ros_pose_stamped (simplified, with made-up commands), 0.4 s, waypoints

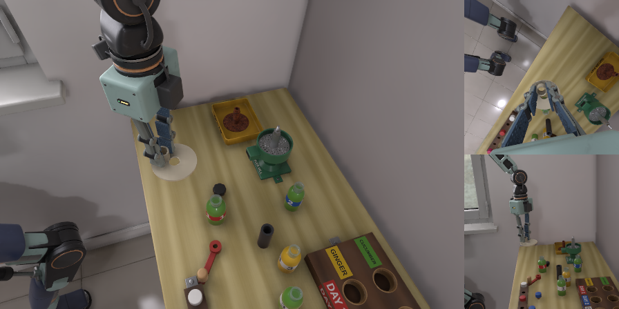R 459 -3 145, 1 -1 -100, 79 62 0, 23. Camera 393 -346 571, 32 52 -79, 88 -48 4
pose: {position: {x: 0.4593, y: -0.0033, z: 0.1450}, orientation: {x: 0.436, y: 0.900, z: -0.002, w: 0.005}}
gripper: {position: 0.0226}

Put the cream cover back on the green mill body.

pose: {position: {x: 0.5454, y: -0.0108, z: 0.1886}, orientation: {x: 0.440, y: 0.898, z: -0.003, w: 0.001}}
gripper: {position: 0.0000}
